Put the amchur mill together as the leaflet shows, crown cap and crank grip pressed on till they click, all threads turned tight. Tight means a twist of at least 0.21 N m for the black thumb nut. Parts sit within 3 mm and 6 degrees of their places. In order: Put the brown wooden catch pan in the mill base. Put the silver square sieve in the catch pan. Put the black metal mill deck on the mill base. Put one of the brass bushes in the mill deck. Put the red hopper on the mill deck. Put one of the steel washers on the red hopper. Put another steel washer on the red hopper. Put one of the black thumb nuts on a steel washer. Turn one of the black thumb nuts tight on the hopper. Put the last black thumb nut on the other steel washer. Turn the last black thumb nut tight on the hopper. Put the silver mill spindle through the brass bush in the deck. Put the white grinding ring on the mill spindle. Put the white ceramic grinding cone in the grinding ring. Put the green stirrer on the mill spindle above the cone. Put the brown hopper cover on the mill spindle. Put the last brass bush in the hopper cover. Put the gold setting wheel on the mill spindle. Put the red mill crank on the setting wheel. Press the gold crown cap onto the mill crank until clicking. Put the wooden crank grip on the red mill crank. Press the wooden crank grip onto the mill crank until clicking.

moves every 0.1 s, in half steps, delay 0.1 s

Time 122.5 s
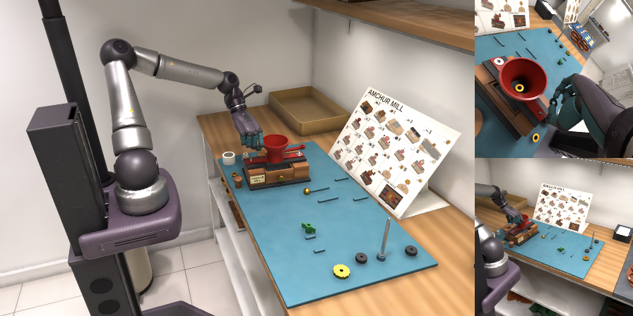C530 R504650520501600500551500414008t518530607i518561608m506545564r490542558l478541552e409564517

R490530510
hold
hold
hold
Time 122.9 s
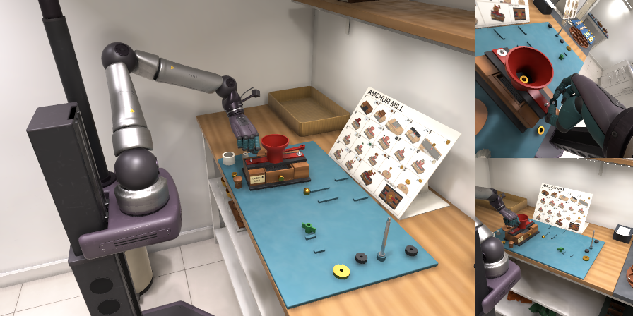C530 R502654522500600500550500413008t518530607i518561608m506545564r490542558l478541552e408568519

hold
hold
hold
R500500496
R500500494
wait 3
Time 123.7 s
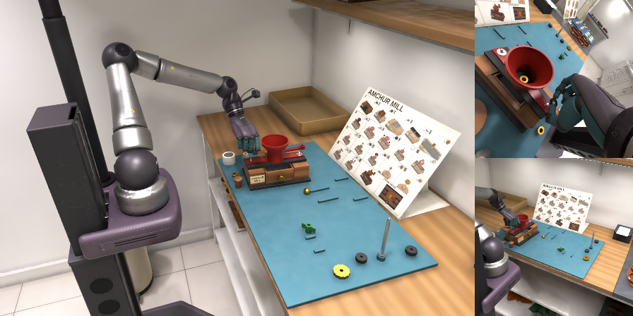C530 R502654522500600500550500413008t518530607i518561608m506545564r490542558l478541552e408568520

hold
hold
Rt499502498
hold
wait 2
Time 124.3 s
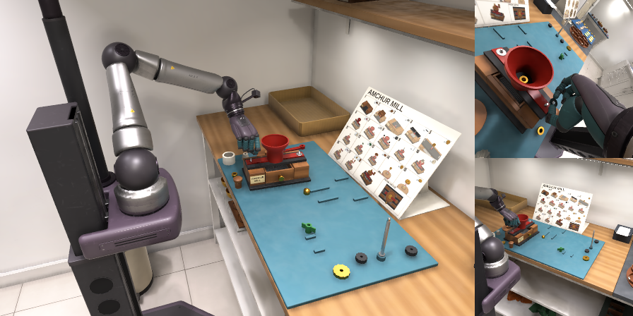C530 R502654522500600500550500413008t518530607i518561608m506545564r490542558l478541552e408568520

R500500498
R500504496
R500508496
R500512496
R500514498
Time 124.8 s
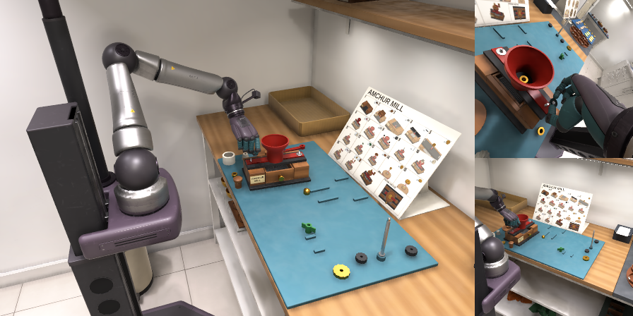C530 R502655522500600500550500413008t518530607i518561608m506545564r490542558l478541552e408568520

R500514498
R500514496
R500512496
R500512496
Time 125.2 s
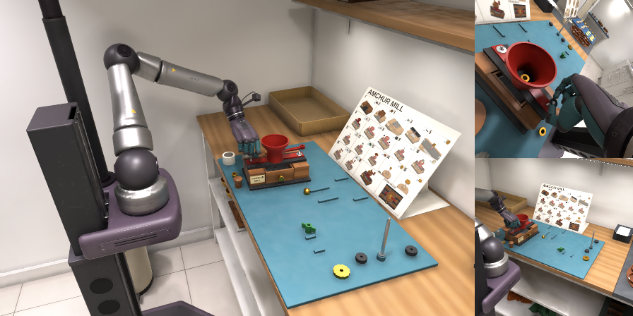C530 R503658522500600500550500413008t518530607i518561608m506545564r490542558l478541552e409569521

R500512498
R500512498
R500510498
R500508498
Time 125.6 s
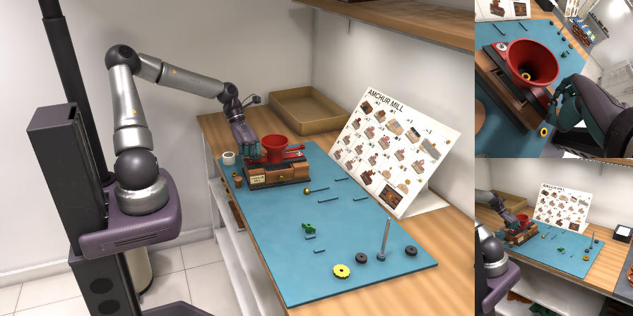C530 R503660522500600500550500413008t518530607i518561608m506545564r490542558l478541552e409570522

hold
R498504498
R498504498
R498506498
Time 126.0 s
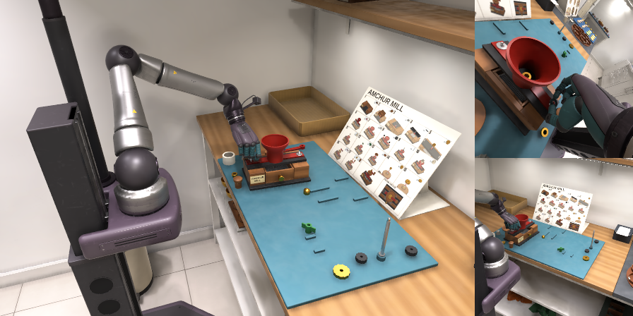C530 R503661522500600500550500413008t518530607i518561608m506545564r490542558l478541552e409570522

hold
R500504496
hold
hold
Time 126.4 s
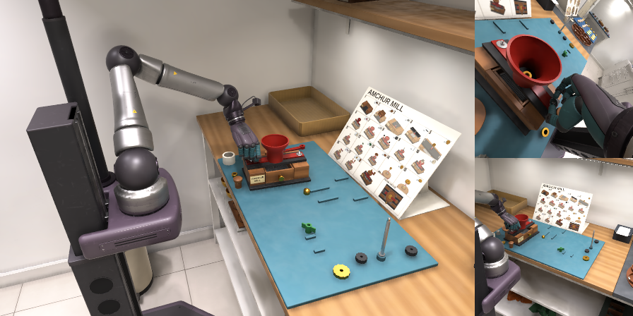C530 R503662522500600500550500413008t518530607i518561608m506545564r490542558l478541552e410571522

hold
R498506498
R498512498i501496498
Rt500501499i500499499
R500506498t500499500i500501500
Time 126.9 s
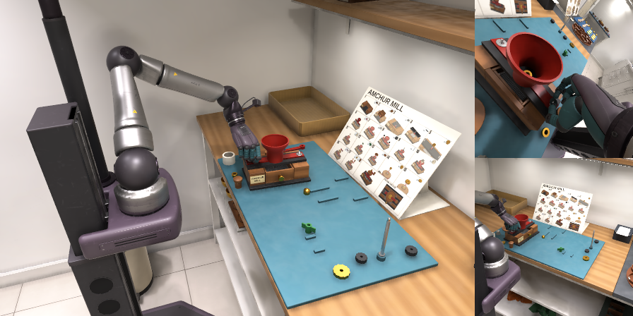C530 R503663521500600500550500413008t518531607i518561608m506545564r490542558l478541552e410571523

R500502498t500496501i500503500
Rt500494501i500505500
Rt500495500i499507500m500499504r500500502l500500502
Rm500499507l500499503
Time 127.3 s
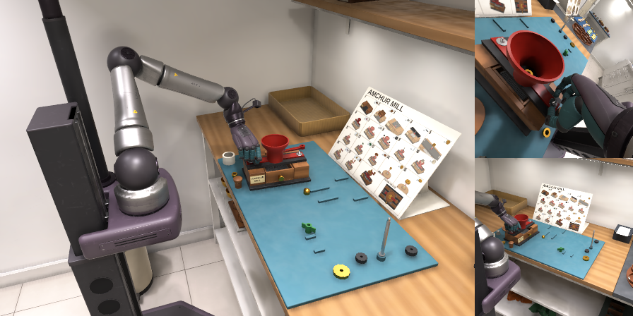C530 R503664522500600500550500413014t518526608i518565608m506545564r490542558l478541552e410572523

Rt499499499i499503500m500499507r500499506
R500496498m500500505l501497504
R500484498m500500503r500500503l501498503
R500470498m500500502r500500502l501499503
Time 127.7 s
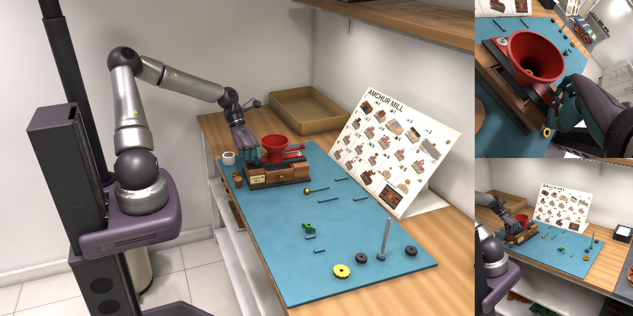C530 R503663522500600500550500413017t517524607i517570608m506543572r490541563l479539556e410572523

R498470498r500500502
hold
Rr500499501l500500501
hold
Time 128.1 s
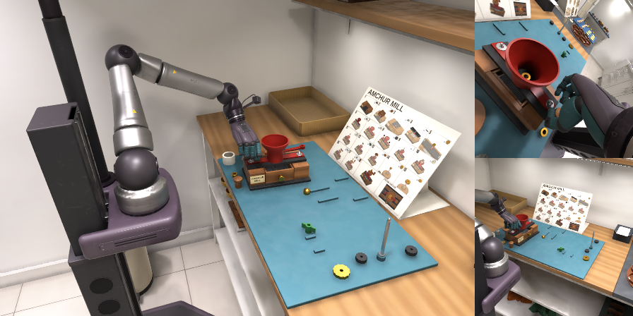C530 R503660522500600500550500413017t517524606i517570608m506543574r490541565l479539558e409570522

hold
Rl500501501
Rt501498504i500504506m500500505
Rt501489514i500515515m499505523
Rt501476517i501528516m498527543
Rt498470511i505526509m498552543
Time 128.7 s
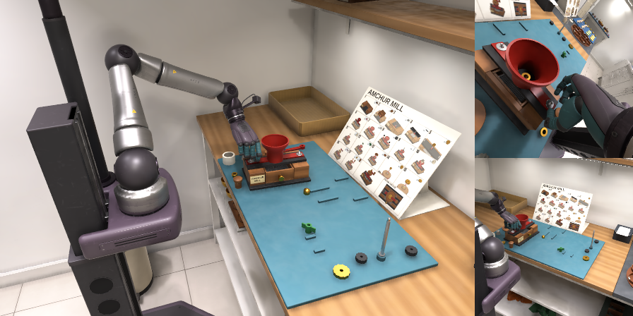C530 R503660522500600500550500413024t518521612i517576616m507543582r490540566l479539560e409570522

Rt499475503i506518501m498551526
Rt498487499i505508499m503537507
Rm502517500
hold
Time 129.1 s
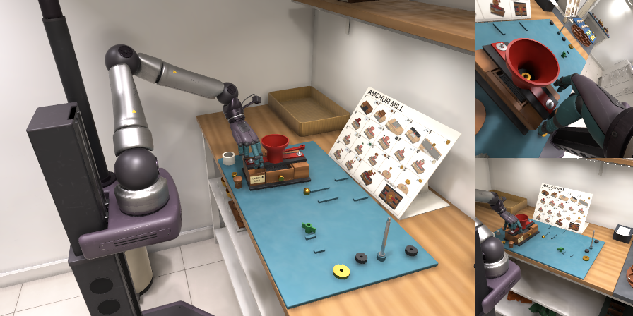C530 R503660522500600500550500413096t516489623i522605624m504599626r490540566l479539560e409570522

Rt499499500m501502500
hold
R500496496t500508501i500496501m500495500
R506482486500498500500t500512502i500488501m500488500
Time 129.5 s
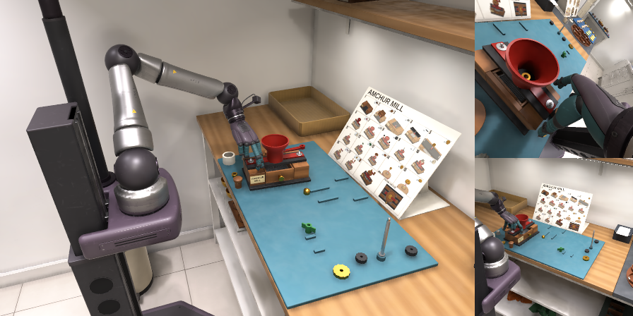C530 R503660522500600500550500413096t515487623i523606624m506606625r490540566l479539560e409570522

R516466472500496500500t500514501i500487501m500488500
R536458442500494500500i500489500m500488500
R556458412500490500500i501490500m500488500
R572466386500486500500i500490500m500488500
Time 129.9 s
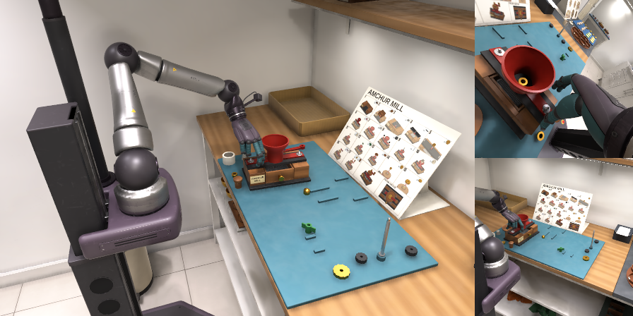C530 R505656518500600500551500414075t515502626i523591626m506593625r490540566l479539560e410567520

R584470372500484500500t500502498i500489500m500488500
R586474364500482500500t500509500i500491500m500495500
R588474360500482498500t500512500i500495500m500495500
R588476360500480498500t500511500i500497500m500497500
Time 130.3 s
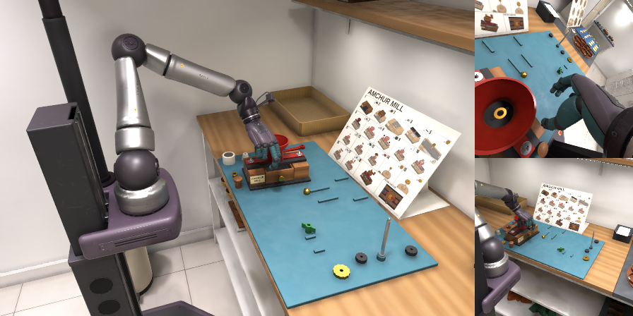C530 R515651503499600500557501418060t515505624i523580626m506579626r490540566l479539560e420560515

R588476360498478498500t500501499i500497499m500496499l500500499
R590476360500478498500t500502500i500499500m500499500l500499500
R590474360500478498500t500502500i500499500m500498500
R590474360500478498500t500508500i500497500m500497500r500501498l500500498
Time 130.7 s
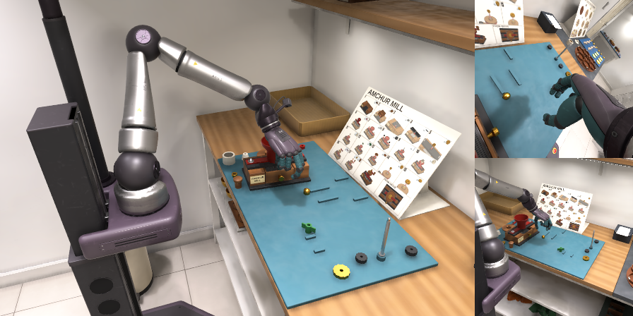C530 R530648482499600500566501425045t515515624i524574625m506575625r490540566l479539559e433554507

R590474360500478498500t500502500i500499500m500499500r499500500l500501500
R590474360498478498500i500501500m500502500r500500501
R590474360500478498500
R588472358500478498500i500502500l501500500
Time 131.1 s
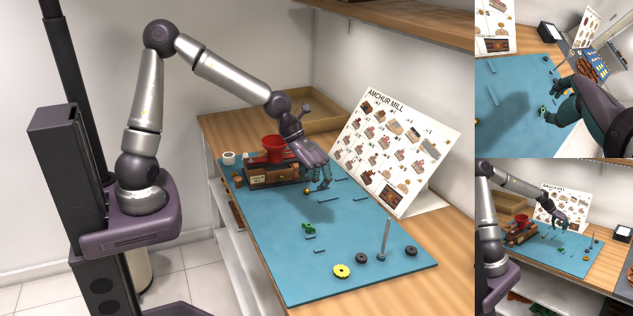C530 R546644458499600500575501434040t515519624i524574625m506574625r490540566l478539559e449549494

R588474360500480498500
R588488360500480498500
R586510368500482498500
R570554392500486498500
